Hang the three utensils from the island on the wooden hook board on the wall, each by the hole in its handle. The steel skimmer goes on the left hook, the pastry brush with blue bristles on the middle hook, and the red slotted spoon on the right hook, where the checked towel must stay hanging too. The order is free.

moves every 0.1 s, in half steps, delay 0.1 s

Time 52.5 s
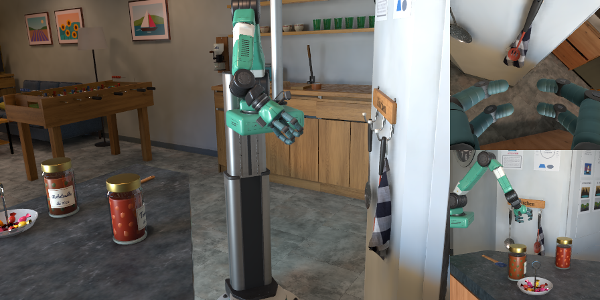C515 R546583582562573473506461408033t518474631i518523631m482524630r482476630e517480647

R393486517482490527500t500503500i500500501
R388488517480490523500i500501500
R388492517478490518500i500501500
R388494517475490517500
R389496519475492517500
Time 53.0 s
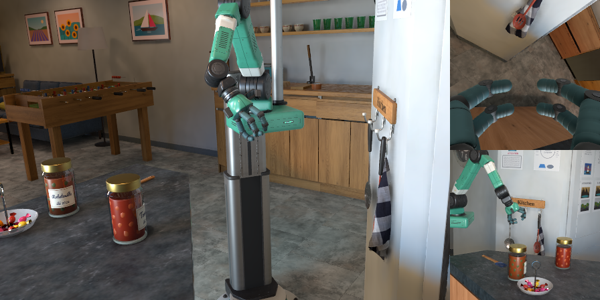C515 R517581586550578463523447419031t518476631i518523631m482523630r482477631e506476656

R391500518475492517500
R388502517477490516500
R390504517479490517500
R390506517486490521500
R390508517490490525500
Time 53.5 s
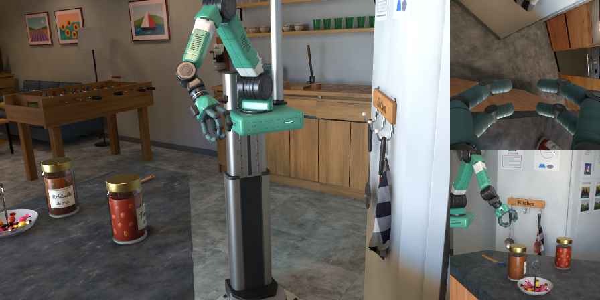C515 R488581590542577452538437433031t518477631i518523631m482523630r482477631e493478662

R389510515497488526500
R391514514502486526500
R391518514509486527500
R395520514514486529500
R397522513520486530500
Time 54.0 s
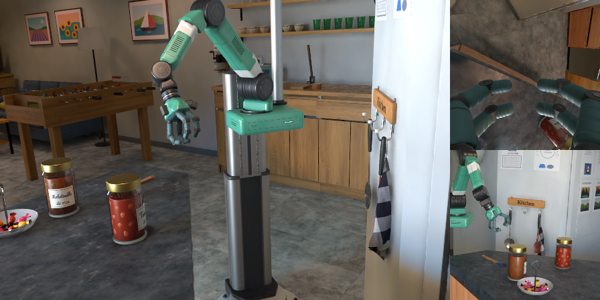C515 R462585594531585458558448437031t518477631i518523631m482523630r482477631e484482662

R404526509523486529500
R411528509525486528500
R419530507526486525500
R426534508528486524500
R432538507529488522500
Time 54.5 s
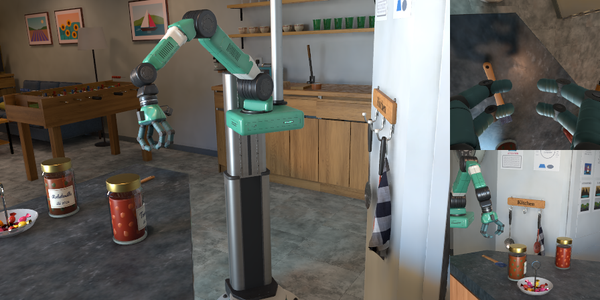C515 R437592597513597480576477439031t518477631i518523631m482523630r482477631e476492656

R438544506528488520500
R448548503521492514500
R462548503514494511500
R475542503
R489530501504498503500
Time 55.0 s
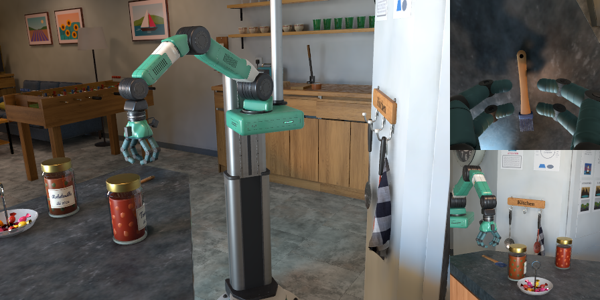C515 R423604599501600499582499443031t518477631i518523631m482523630r482477631e470505648

hold
R500504500
hold
hold
R502520499500498500500
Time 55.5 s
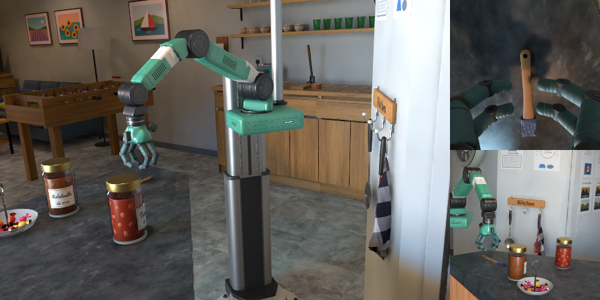C515 R422607599500600500582500443031t518477631i518523631m482523630r482477631e469508647

R504538498500496500500
R504546498500496500500
R504540498
R502534499
R500528500
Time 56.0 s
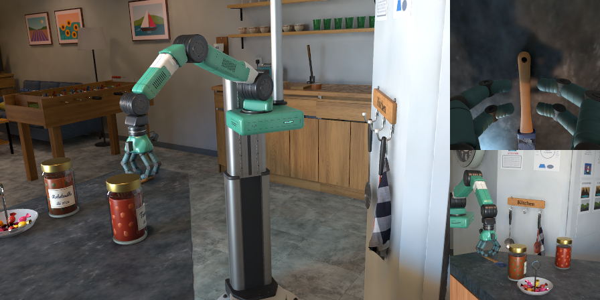C515 R423616599500600500584500445031t518477631i518523631m482523630r482477631e468513645

R500524500
R500520500
R500512500
hold
Rt500505500i500495500m500495500r500505500
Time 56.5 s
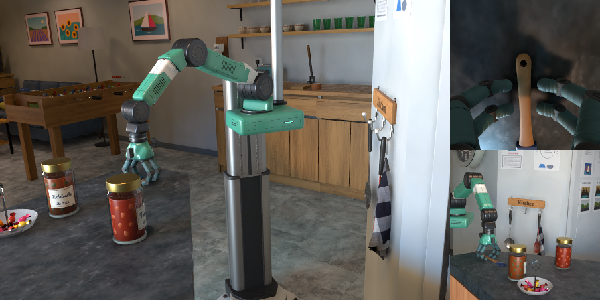C515 R423620599500600500584500445031t518477631i518523631m482523630r482477631e467516644

hold
Ri500495500m500495500r500505500
Rt500503500i500495500m500495500r500505500
Ri500495500m500495500r500505500
Rt500503500i500495500m500495500r500505500
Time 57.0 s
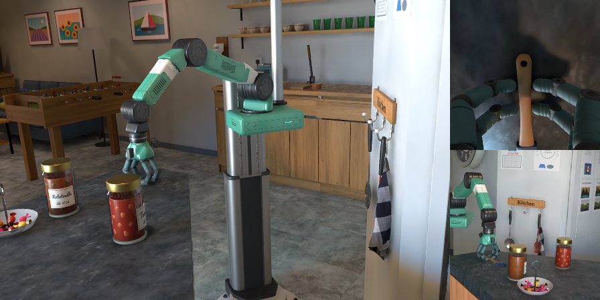C515 R423621599500600500584500445019t518482631i518517631m482517631r482483631e467516644

Rt500503500i500495500m500495500r500505500
Rt500504500i500499500m500501500r500500499
Rt500502498i500496497m500495497r500505497
Rt500506495i500488492m500487492r500513492
Rt500510493i500481488m500480488r500519489
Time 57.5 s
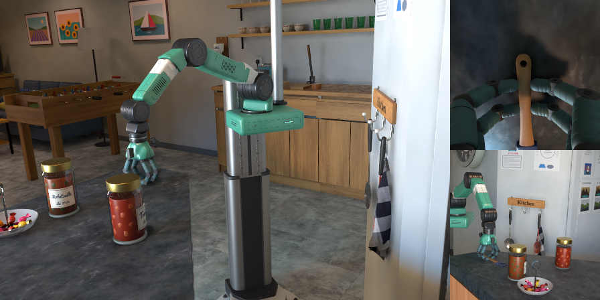C515 R423621599500600500584500445013t518485630i518514630m482514630r482486630e467516644

Rt500511493i500481488m500481488r500520488
R500498500i500482490r500519489
R500492500m500482489
R500486500
R500478500
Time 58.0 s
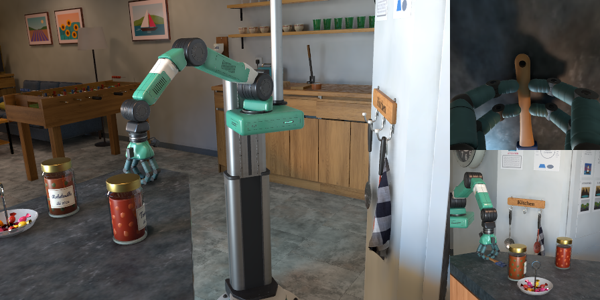C515 R423619599500600500584500445011t518485629i518512630m482512629r482486630e467515644

R502470499
R506460499
R511452499
R513450498
R514458497
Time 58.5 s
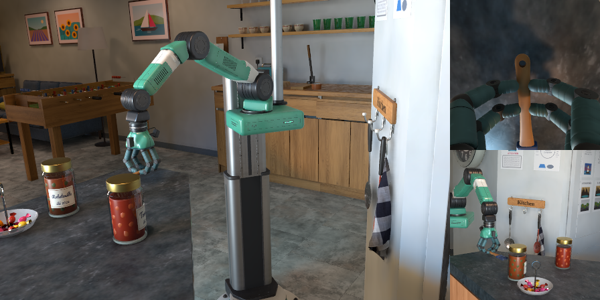C515 R425609599500600500584500445011t518485629i518512630m482512629r482486630e470508646

R508474498
R504490498
hold
hold
hold
